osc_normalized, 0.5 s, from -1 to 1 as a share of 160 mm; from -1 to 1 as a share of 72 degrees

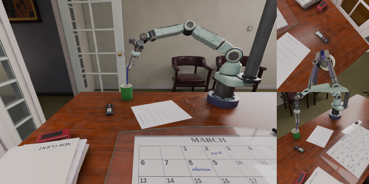R 582 -7 230, 44 48 -76, 89 -34 29, 7. Camera 482 758 397, 6 -92 -40, -100 -5 -2

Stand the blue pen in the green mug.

[0.016, -0.018, -0.014, 0.004, 0.000, -0.005, 0.99]
